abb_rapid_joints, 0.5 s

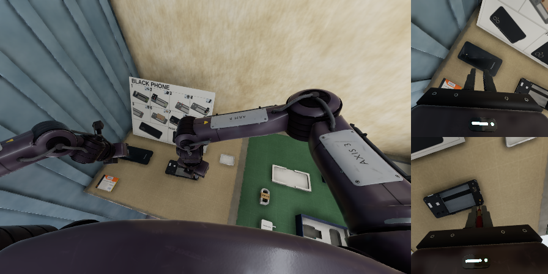R joints 85 -1 -108 92 -72 -5 24, 360 75 906, 0 0 -100, -36 -93 0, 10. L joints 97 96 -115 130 -55 -31 -51, 401 382 970, 44 12 -89, 26 -97 0, 17. Torso joints 808. Base. Head 5 54. Camera 127 9 1509, 58 5 -81, 9 -100 0
T_ROB_R: MoveAbsJ [85.5,-1.4,-108.1,92.1,-72.0,-5.4,24.4], vmax, fine, tool0;
T_ROB_R: g_MoveTo 10.5;
T_ROB_L: MoveAbsJ [96.7,96.4,-115.4,129.7,-54.7,-31.1,-51.2], vmax, fine, tool0;
T_ROB_L: g_MoveTo 17.4;
Set_torso [808.1];
Set_base [0.0,0.0,0.0];
Set_head [5.1,54.0];

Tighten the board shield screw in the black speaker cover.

T_ROB_R: MoveAbsJ [84.7,-1.6,-108.5,91.1,-71.8,-5.5,86.5], vmax, fine, tool0;
T_ROB_R: g_MoveTo 0.1;
T_ROB_L: MoveAbsJ [96.6,96.3,-115.5,129.6,-54.5,-31.1,-51.3], vmax, fine, tool0;
Set_torso [809.5];
Set_base [-0.1,0.0,0.0];
Set_head [5.2,54.0];
